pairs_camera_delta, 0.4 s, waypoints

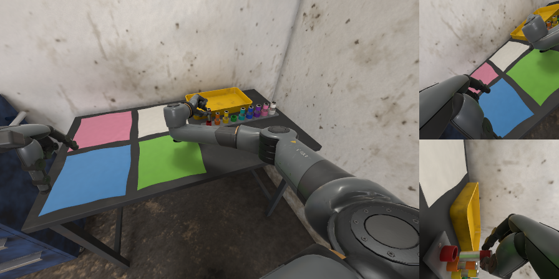R -9 -135 757, 76 15 63, -24 -84 49, 3, tips 16 31 123, 24 56 125, 6 45 64, -14 43 56. L -339 56 365, 0 73 68, 22 66 -72, 71, tips 17 13 122, 29 -105 124, 6 -44 75, -13 -40 67. Base. Camera 1311, 0 -74 -68

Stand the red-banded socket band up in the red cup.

R: position x=-1 y=+2 z=+4 rotation rx=+1.5 ry=-1.7 rz=+1.9 grip=-3 thumb thumb_x=+5 thumb_y=+20 thumb_z=-6 index index_x=-2 index_y=-20 index_z=-9 middle middle_x=+0 middle_y=+0 middle_z=+0 ring ring_x=+0 ring_y=-1 ring_z=+0 | L: position x=+0 y=+0 z=+0 grip=+1 thumb thumb_x=+0 thumb_y=+0 thumb_z=+0 index index_x=+0 index_y=+0 index_z=+0 middle middle_x=+0 middle_y=+0 middle_z=+0 ring ring_x=+0 ring_y=+1 ring_z=+0
